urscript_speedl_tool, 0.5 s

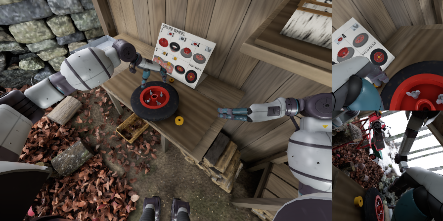R 293 476 314, -46 69 56, -89 -30 -35, 119, tips 21 -14 152, 30 128 154, 6 130 154. L -73 551 576, 0 100 1, -90 0 -43, 117, tips 21 12 152, 33 -124 155, 9 -127 154. Base. Head 5 56. Camera 1527, 0 83 56, 100 0 0

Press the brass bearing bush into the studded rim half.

speedl(in_tool([0.000, 0.000, 0.000, 0.00, 0.00, 0.00]), a=5) # right
rq_move(0) # right
set_thumb([0.000, 0.000, 0.000]) # right
set_index([0.000, 0.000, 0.000]) # right
set_middle([0.000, 0.000, 0.000]) # right
speedl(in_tool([-0.065, -0.166, 0.008, 0.00, 0.01, 0.26]), a=5) # left
rq_move(88) # left
set_thumb([0.001, -0.034, 0.000]) # left
set_index([-0.001, 0.035, 0.000]) # left
set_middle([0.000, 0.036, 0.000]) # left
set_base([0.000, 0.000, 0.000])
set_head([0.00, 0.00])
